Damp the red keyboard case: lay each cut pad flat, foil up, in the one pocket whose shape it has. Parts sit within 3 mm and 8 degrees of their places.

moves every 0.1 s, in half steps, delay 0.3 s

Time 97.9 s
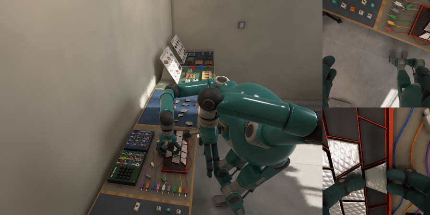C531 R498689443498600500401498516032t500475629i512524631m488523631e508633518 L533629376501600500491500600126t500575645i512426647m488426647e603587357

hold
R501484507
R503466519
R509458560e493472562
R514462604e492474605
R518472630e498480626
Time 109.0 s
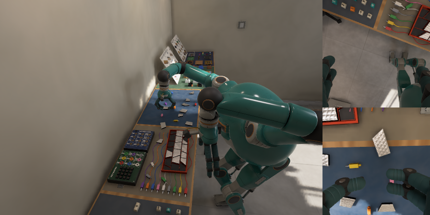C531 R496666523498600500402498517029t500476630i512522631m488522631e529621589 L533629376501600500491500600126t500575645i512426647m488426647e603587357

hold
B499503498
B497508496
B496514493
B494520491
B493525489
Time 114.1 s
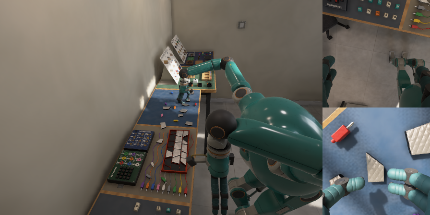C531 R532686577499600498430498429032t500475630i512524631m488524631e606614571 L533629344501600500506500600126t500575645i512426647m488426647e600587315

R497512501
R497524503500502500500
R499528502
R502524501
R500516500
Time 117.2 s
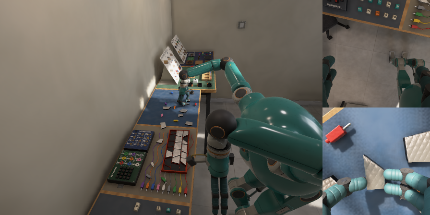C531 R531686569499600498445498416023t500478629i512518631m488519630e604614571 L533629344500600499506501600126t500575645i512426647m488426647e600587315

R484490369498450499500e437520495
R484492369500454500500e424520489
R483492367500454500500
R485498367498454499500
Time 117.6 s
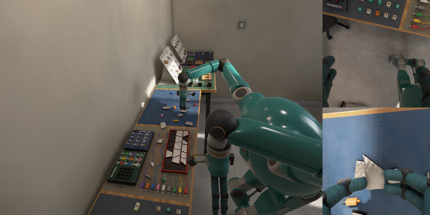C531 R527681541500600498485498401023t500478629i512518631m488519630e595618571 L533629344501600499506501600126t500575645i512426647m488426647e600587315

R482496368498456499500
R485498367498456499500
R485498367498456499500
R485500367498458499500e396518427
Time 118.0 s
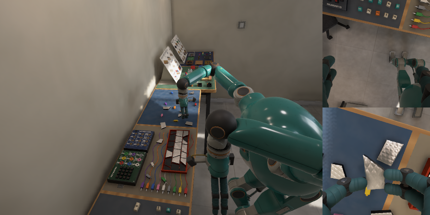C531 R524680513500600499519499402023t500478629i512518631m488519630e574624565 L533629344501600499506501600126t500575645i512426647m488426647e600587315

R483500367498458499500e399512411
R483502367497458501500e407512402
R485504367497456501500
R484502369499456502500
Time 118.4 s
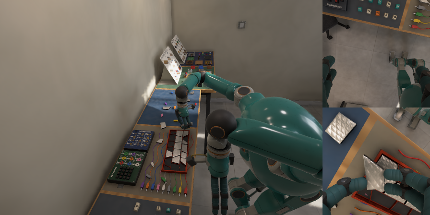C531 R521680484501600499550498413023t500478629i512518631m488519630e551628549 L533629344500600499506501600126t500575645i512426647m488426647e600587315

R484504369500456500500
R485508367498454499500
R487510368498452499500e462504379
R486514370497448501500e474502378
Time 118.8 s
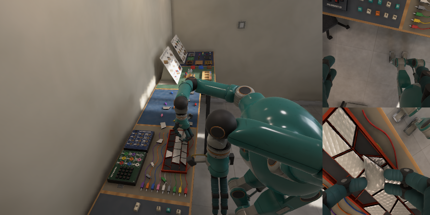C531 R518680455502600499575498434023t500478629i512518631m488519630e535631524 L533629344501600499506501600126t500575645i512426647m488426647e600587315

R486518376497448501500
R490522411499458502500
R495522450499474502500
R497512481497488501500
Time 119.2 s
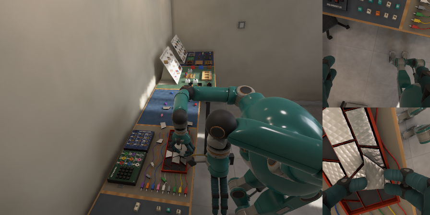C531 R515683427503600500594497466023t500478629i512518631m488519630e529632497 L533629344500600499506501600126t500575645i512426647m488426647e600587315

hold
R499500502
hold
R500502500
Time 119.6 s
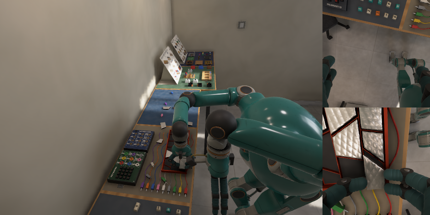C531 R514686417502600500598498482023t500478629i512518631m488519630e529634491 L533629344501600499506501600126t500575645i512426647m488426647e600587315

R499506502
R501512503500498500500
R501516503
R500514500t500503499i500498500m500498500
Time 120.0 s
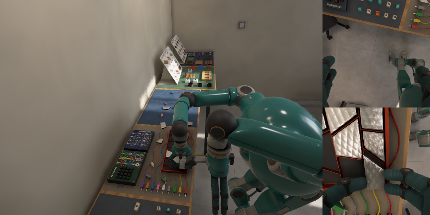C531 R514687417502600499598498482023t500478629i512518631m488519630e529635491 L533629344500600500506500600126t500575645i512426647m488426647e600587315

R500508500t500501500i500499500m500499500
Rt500499500i500501500m500501500
R500500500t500497500i500502500m500502500
Rt500497500i500503500m500503500
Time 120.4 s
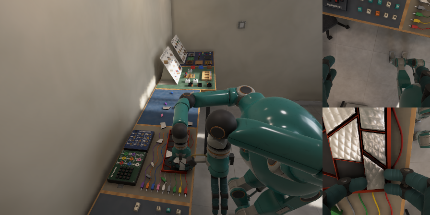C531 R514689418502600499599498483023t500479629i512519631m488519631e529636491 L533629344500600500506500600126t500575645i512426647m488426647e600587315

Rt500498500i500504500m500503500
hold
hold
Rm500501500
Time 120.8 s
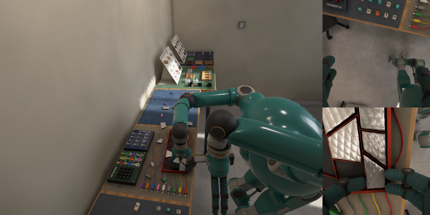C531 R514689418502600499599498483028t500476629i512521631m488521631e529636491 L533629344500600500506500600126t500575645i512426647m488426647e600587315

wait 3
R499482502500508500500t500497500i500503500m500503500
R495464511500520500500
R480454537500548500500m500503500
R465456567502574501500e503472558
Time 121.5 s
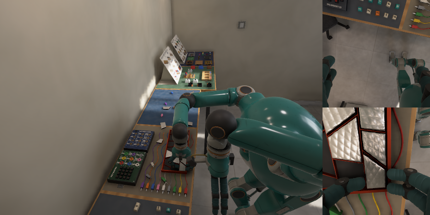C531 R514688418502600499598498481031t500475629i512523631m488523631e529636491 L533629344501600500506500600126t500575645i512426647m488426647e600587315

R454466591502584501500e507474575
R450480601501584498500e511486581
R446492605501582498500e515494581
R445500607502580501500e518498575
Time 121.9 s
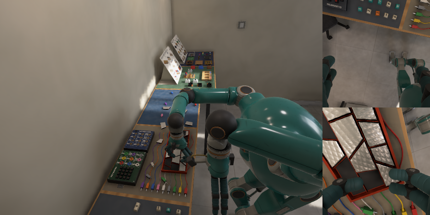C531 R507679431501600499579499438036t500473629i512526631m488526631e529630502 L533629344501600500506500600126t500575645i512426647m488426647e600587315

R445504609502580501500e520498570
R445512607500580500500e521504563
R447520603500582500500e520504554
R453528595502580501500e518510545
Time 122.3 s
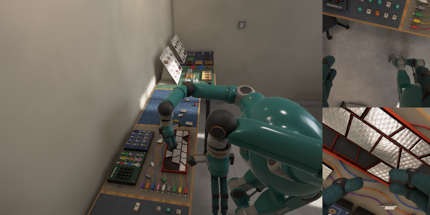C531 R495678454501600498529498404036t500473629i512526631m488526631e533629519 L533629344500600500506500600126t500575645i512426647m488426647e600587315

R468532565502558501500
R484532532502534501500
R493518510502516501500
hold
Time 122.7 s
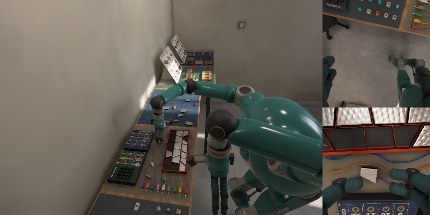C531 R486684473500600498475498403036t500473629i512526631m488526631e537632529 L533629344501600500506500600126t500575645i512426647m488426647e600587315

hold
R500500500
R500502500
R500512500
R498524499
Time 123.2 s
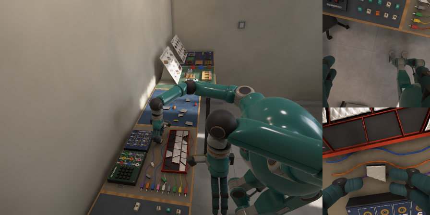C531 R485686474499600499469498405036t500473629i512526631m488526631e537633529 L533629344500600500506500600126t500575645i512426647m488426647e600587315

R498528499
R498524499
R500514500
hold
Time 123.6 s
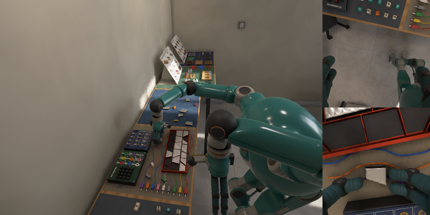C531 R484690474499600499469498405036t500473629i512526631m488526631e537635529 L533629344501600499506500600126t500575645i512426647m488426647e600587315

hold
Rt500506500i500495499m500496499
Rt500507500i500494499m500495499
Rm500495500
Rt500498500i500499500m500495500
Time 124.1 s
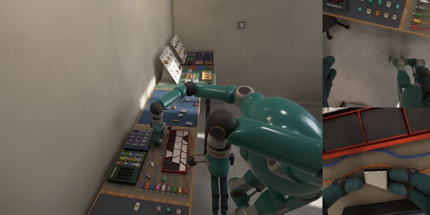C531 R484692474499600499469498405035t500474629i512525631m488526631e537636529 L533629344500600500506500600126t500575645i512426647m488426647e600587315

Rt500499499i500499499m500499500
Rt500502498i500497499m500499499
hold
Rt500503499i500497499m500498499
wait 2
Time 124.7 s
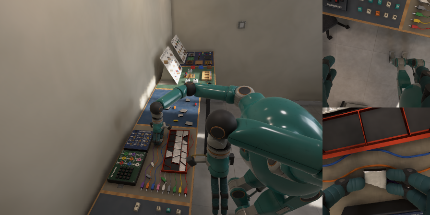C531 R484692474499600499469498405028t500476629i512522630m488522630e537636529 L533629344501600500506500600126t500575645i512426647m488426647e600587315

R501486498500506500500
R501468492500516500500
R505454467500538500500t500503499
R509450439500560500500e484470461
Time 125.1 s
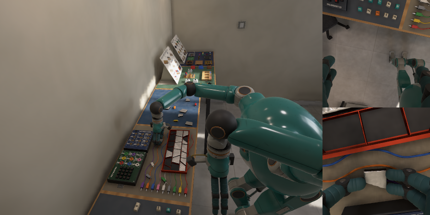C531 R484692474499600499468498405027t500477629i512521630m488522630e537635529 L533629344501600500506500600126t500575645i512426647m488426647e600587315

R512458416500570500500
R515474404500572500500
R517488399500570500500
R518494397500568500500
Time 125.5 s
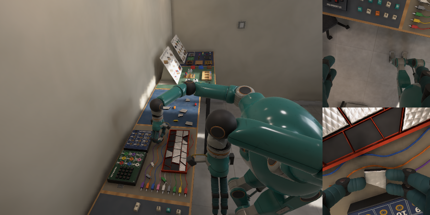C531 R486682465499600498439498421027t500477629i512521630m488521630e534630521 L533629344501600499506501600126t500575645i512426647m488426647e600587315

R516500396500568500500e485490418
R515506398502568501500
R517514400501570503500
R515522409499568502500
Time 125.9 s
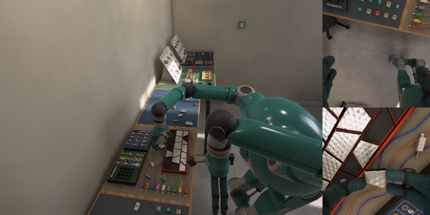C531 R490680443499600499408498461027t500477629i512521630m488521630e530629505 L533629344501600499506501600126t500575645i512426647m488426647e600586315

R512526437500550500500
R506526470500530500500
R502518490
R499506497497504501500
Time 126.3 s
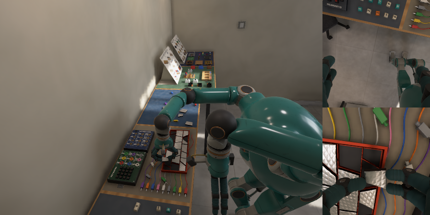C531 R493683423498600500400498509027t500477629i512521630m488521630e529630488 L533629344501600499506501600126t500575645i512426647m488426647e600586315

hold
hold
R502506501500498500500
R504512502500496500500
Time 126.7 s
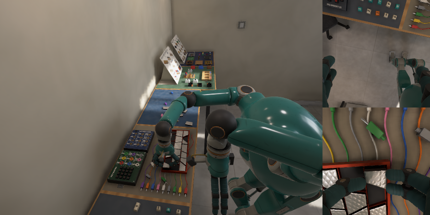C531 R493686421498600500402498518027t500477629i512521630m488521630e529631487 L533629344501600499506500600126t500575645i512426647m488426647e600586315

R502516501
R499514502
R500508500t500501500i500499500m500499500
Rt500499500i500501500m500501500
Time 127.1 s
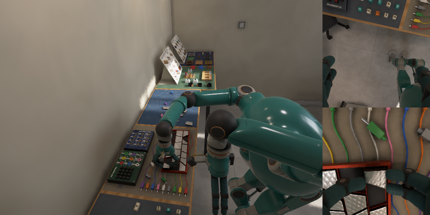C531 R494688421498600500401498516027t500477629i512521630m488521630e529633488 L533629344500600500506500600126t500575645i512426647m488426647e600586315

Rt500497500i500502500m500502500
Ri500503500m500503500
Ri500503500m500503500
hold
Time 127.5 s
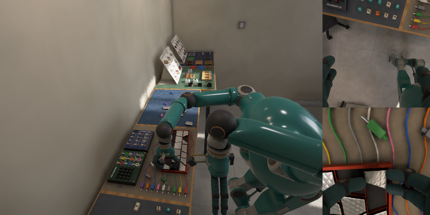C531 R494689421498600500401498516028t500477629i512521630m488522630e529633488 L533629344500600500506500600126t500575645i512426647m488426647e600586315

Ri500502500
hold
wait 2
R499484506500494500500t500499500i500501500m500501500
R500466520500486500500
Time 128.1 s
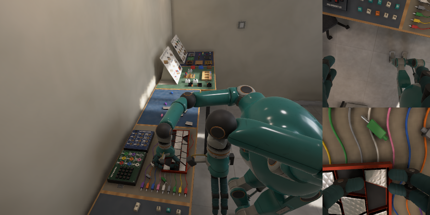C531 R494689421498600500401498516034t500474629i512525630m488525630e529633488 L533629344501600500506500600126t500575645i512426647m488426647e600586315

R500458561500470500500e501470559
R502462603500456500500
R500470626500452500500
R502482632501456498500
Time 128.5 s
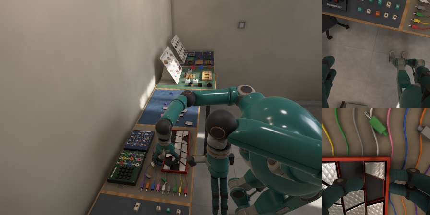C531 R494683426498600500400498505035t500473629i512526630m488526630e529630493 L533629344500600500506500600126t500575645i512426647m488426647e600586315

R503488634501460498500
R503492634501462498500e540494611
R502494633501464498500
R502496633501466498500
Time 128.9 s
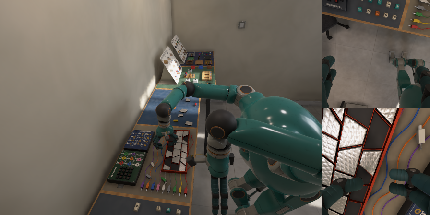C531 R494679454498600499404497472036t500473629i512526630m488526630e533628519 L533629344500600500506500600126t500575645i512426647m488426647e600586315

R502498633500466500500
R503500634500466500500
R503500634501466498500e563490572
R502500632501466498500
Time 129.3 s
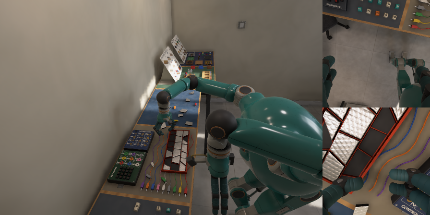C531 R494678483498600498415497448036t500473629i512526630m488526630e544628541 L533629344500600500506500600126t500575645i512426647m488426647e600587315

R502502632500466500500
R502504633502466501500
R502506633502466501500
R502508633501466498500
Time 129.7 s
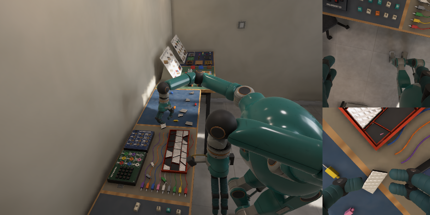C531 R495678512499600498430497428036t500473629i512526630m488526630e558627555 L533629344500600500506500600126t500575645i512426647m488426647e600587315

R503510634501464498500
R502512632500462500500e533496519
R502516632502460501500e525496513
R502522623502460501500
